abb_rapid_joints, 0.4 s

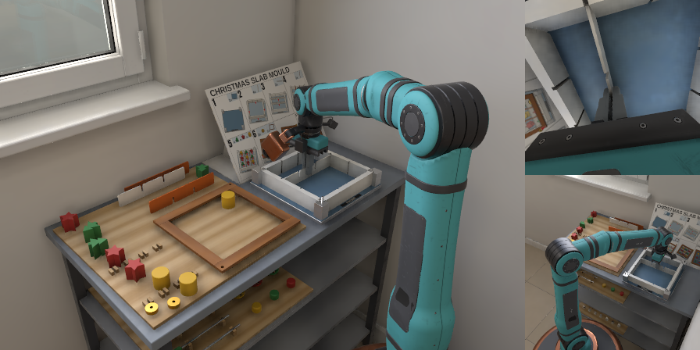R joints 49 2 110 0 68 -116, 448 -450 45, 0 0 -100, -92 40 0, 3. Camera 114 743 753, 32 -80 -51, -93 -38 1
MoveAbsJ [49.3,1.9,109.9,0.0,67.9,-115.5], vmax, fine, tool0;
g_MoveTo 3.3;

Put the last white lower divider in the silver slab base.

MoveAbsJ [49.3,2.0,109.9,0.0,68.0,-115.5], vmax, fine, tool0;
g_MoveTo 16.3;
